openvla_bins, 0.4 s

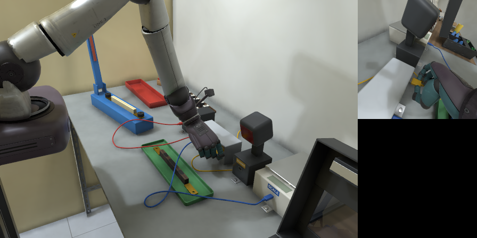R 115 121 970, 26 77 58, 50 41 -76, 5, tips 15 33 106, 18 62 109, 6 45 62, -10 44 56, -22 42 51. Base. Camera 583, 0 -89 -46

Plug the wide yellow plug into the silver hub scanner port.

132 127 131 128 128 128 0 128 128 128 128 128 128 128 128 128 128 128 128 128 128 128 128 128 128
